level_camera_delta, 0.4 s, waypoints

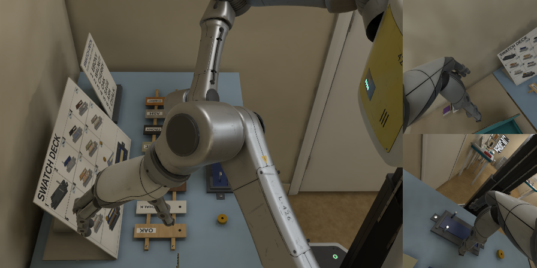R 79 991 873, 1 100 4, 100 -1 3, 104, tips 9 -10 133, 25 109 136, 7 112 135, -11 43 71. L -98 597 387, 0 100 0, 100 0 2, 104, tips 9 10 133, 25 -112 135, 6 -113 135, -11 -113 131. Base. Camera 1076, 2 73 69, 100 -2 0

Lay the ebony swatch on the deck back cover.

R469494524499533500480t502511501i501491499m500484500r500500500 L500500500 B500500500
